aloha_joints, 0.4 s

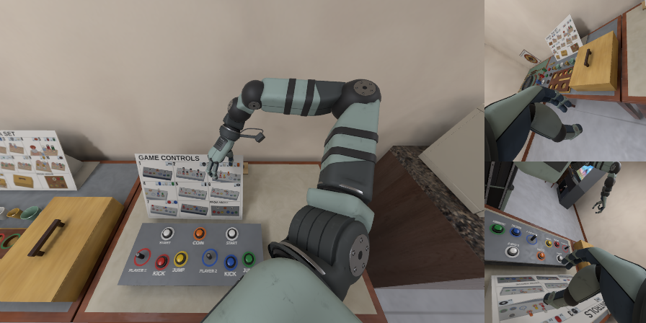R joints 140 60 46 111 50 -47 -122, 403 -227 1089, 0 1 -100, -8 100 1, 58, tips 12 4 105, 20 75 105, 5 75 105, -8 34 55. L joints 74 110 134 126 77 -4 -59, 340 463 1113, 0 0 -100, -98 -17 0, 34, tips 13 -16 105, 20 -62 105, 5 -62 106, -8 -34 55. Torso joints 788. Base. Head -42 49. Camera 110 -51 1518, 49 -44 -76, -67 -74 0
[1.294, 1.925, 2.334, 2.193, 1.351, -0.061, -1.030, 0.42, 0.013, -0.016, 0.105, 0.020, -0.062, 0.105, 0.005, -0.062, 0.106, -0.008, -0.034, 0.055, 2.449, 1.053, 0.800, 1.940, 0.865, -0.826, -2.122, 0.72, 0.012, 0.004, 0.105, 0.020, 0.075, 0.105, 0.005, 0.075, 0.105, -0.008, 0.034, 0.055, 0.788, 0.000, 0.000, 0.000, -0.732, 0.858]

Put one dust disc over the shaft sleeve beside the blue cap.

[1.294, 1.924, 2.338, 2.192, 1.354, -0.062, -1.030, 0.42, 0.013, -0.016, 0.105, 0.021, -0.062, 0.105, 0.005, -0.063, 0.106, -0.008, -0.034, 0.055, 2.458, 1.017, 0.715, 1.590, 0.971, -0.920, -2.246, 0.73, 0.012, 0.004, 0.105, 0.020, 0.074, 0.105, 0.005, 0.075, 0.105, -0.008, 0.034, 0.055, 0.787, 0.000, 0.000, 0.000, -0.732, 0.858]
